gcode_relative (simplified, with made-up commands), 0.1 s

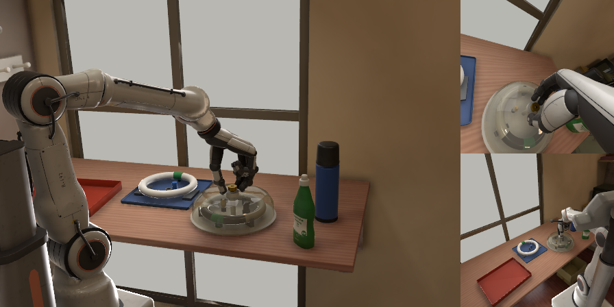R 515 -165 867, -1 2 -100, 85 -53 -2, 34, tips 22 39 177, 34 94 178, 9 94 177, -14 57 94, -30 55 85. Base. Camera -749 -806 1433, 85 43 -31, 44 -90 -3

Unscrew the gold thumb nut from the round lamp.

G91 G1 X0.0 Y0.0 Z0.4 A0.0 B-0.2 C-5.1 S34.5
